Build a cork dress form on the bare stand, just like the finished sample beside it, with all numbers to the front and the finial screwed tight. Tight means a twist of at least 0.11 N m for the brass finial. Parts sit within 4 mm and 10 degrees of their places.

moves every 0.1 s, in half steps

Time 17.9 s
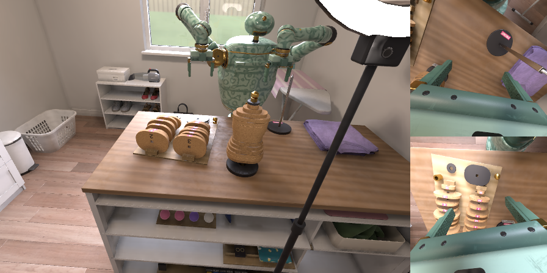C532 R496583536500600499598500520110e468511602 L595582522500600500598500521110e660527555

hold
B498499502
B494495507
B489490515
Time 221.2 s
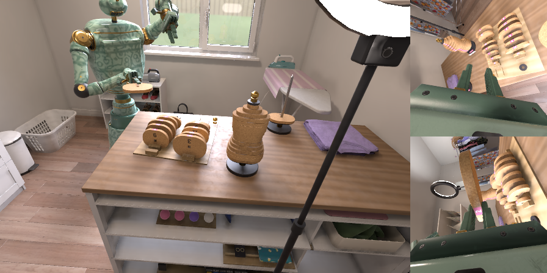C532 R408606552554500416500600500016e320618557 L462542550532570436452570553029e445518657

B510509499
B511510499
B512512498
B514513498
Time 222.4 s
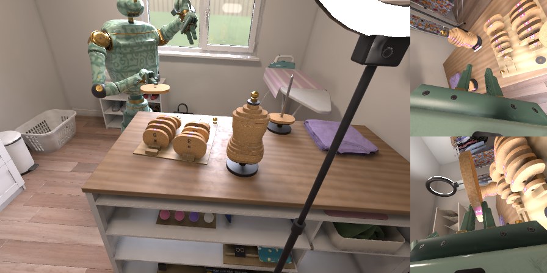C532 R434606552553500415500600500016e345618558 L488542549531570435453570554029e472518655

B522521497
B523522497
B525523497
B525523497
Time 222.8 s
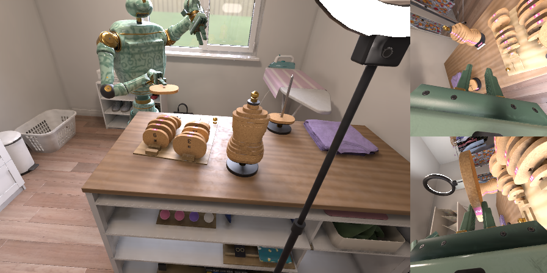C532 R447606551552500415500600500016e358618558 L501542548530570435453570554029e485518655

B525524496
B526525496
B527525496
B528526496
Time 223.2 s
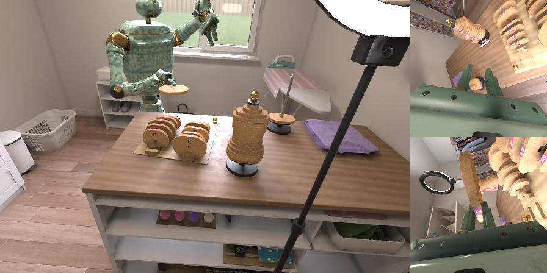C532 R461606551551500414500600500016e372618558 L515542546529570435454570554029e500518653

B528527496
B528527496
B529527496
B529527496
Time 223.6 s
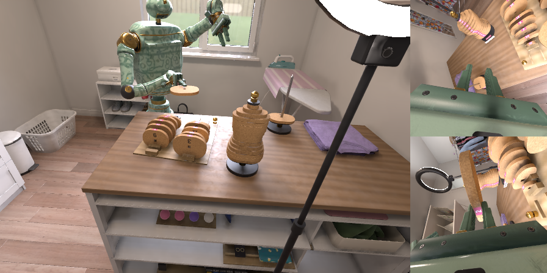C532 R477606550550500413500600500016e387618559 L530542545529570434455570555029e517518652

B529527496
B529527496
B529528496
B529528496
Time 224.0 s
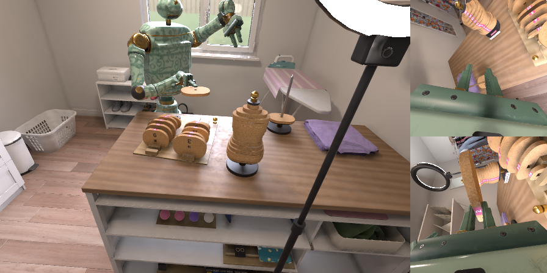C532 R492606548549500413500600500016e403618559 L546542543528570434455570556029e534518650

B530528496
B530527496
B529527495
B529528495
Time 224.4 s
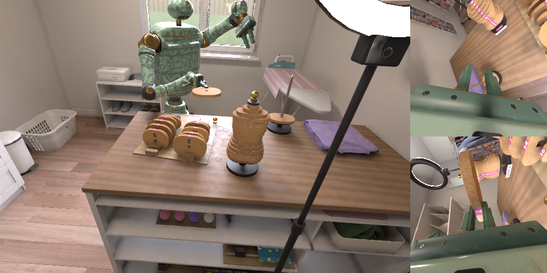C532 R508606547548500412500600500016e419618558 L562542541527570434456570556029e551518648

B529528496
B528527497
B528526496
B528526496
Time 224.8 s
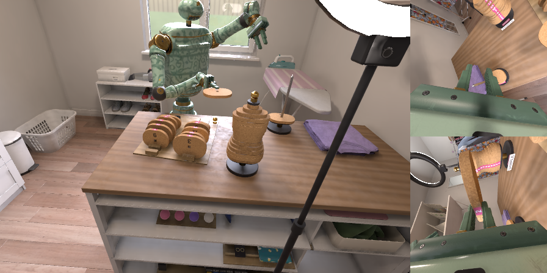C532 R523606545547500412500600500016e434618558 L577542539526570433457570557029e568518646

B528526496
B526525496
B526525496
B526524497
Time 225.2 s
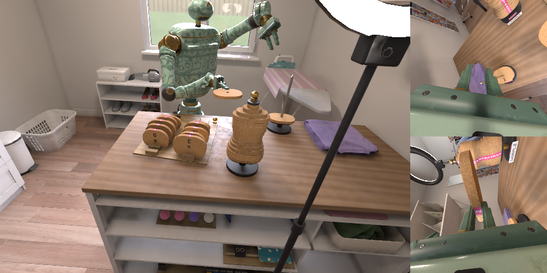C532 R538606544546500411500600500016e449618557 L591542537525570433457570557029e583518644

B525523497
B524522496
B523522496
B522521497
